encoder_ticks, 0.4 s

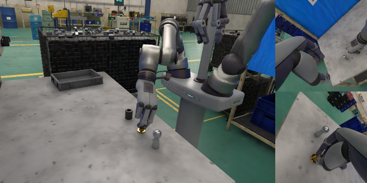R joints -44 75 53 -18 29 -16, 589 269 33, 18 -9 -98, 42 91 0, 1, tips 17 42 136, 23 63 137, 6 57 137, -11 28 71. L joints -5 1 95 -34 51 9, 469 388 344, 0 15 -99, -100 1 0, 46, tips 16 -20 137, 25 -83 138, 5 -82 138, -11 -31 88. Camera 939 746 405, -51 -76 -39, -84 53 6
1552,2900,2651,1843,2373,1870,1,17,42,136,23,63,137,6,57,137,-11,28,71,1987,2056,3131,1664,2623,2148,46,16,-20,137,25,-83,138,5,-82,138,-11,-31,88

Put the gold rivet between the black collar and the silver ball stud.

1552,2902,2651,1843,2373,1870,8,17,39,136,24,66,137,5,60,137,-11,28,71,1987,2056,3130,1664,2623,2148,46,16,-20,137,25,-83,138,5,-82,138,-11,-31,88
